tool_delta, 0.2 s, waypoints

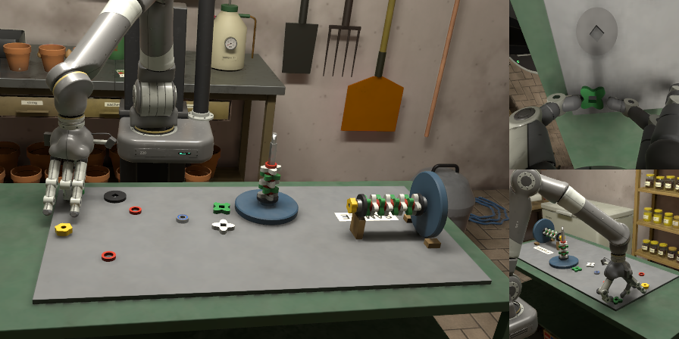R -387 688 1291, 0 100 1, 3 1 -100, 40, tips 0 -33 157, 30 125 157, 0 31 160, -30 125 157. Base. Camera 713, 4 41 91, 100 -9 0

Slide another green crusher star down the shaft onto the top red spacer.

R500499508500500500490t500506500i500500500m500495500r500500500 B500500500
